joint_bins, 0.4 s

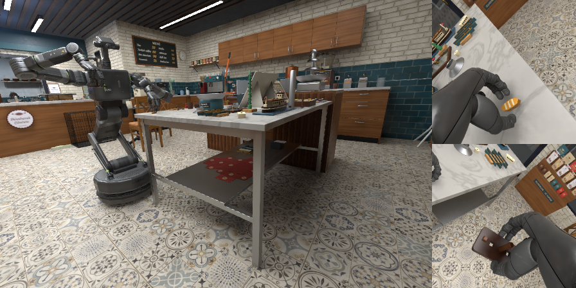R joints 109 66 -78 121 84 -77 37, 460 -232 1012, 0 0 -100, 94 34 0, 45, tips 15 15 124, 24 75 126, 6 76 125, -10 42 56, -22 42 51. L joints 61 31 -57 114 32 -95 58, 508 97 827, 0 0 -100, -100 5 0, 35, tips 15 -20 124, 24 -70 125, 6 -70 125, -10 -40 66, -21 -39 59. Torso joints 205. Base. Camera 1785 -657 934, -64 72 -27, 76 65 -4

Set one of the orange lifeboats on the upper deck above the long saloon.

128 128 128 128 128 128 128 82 128 128 128 128 128 128 128 128 128 128 128 128 128 128 128 124 129 126 127 125 132 128 59 128 124 128 128 134 128 128 134 128 128 128 128 128 128 128 128 128 128 128
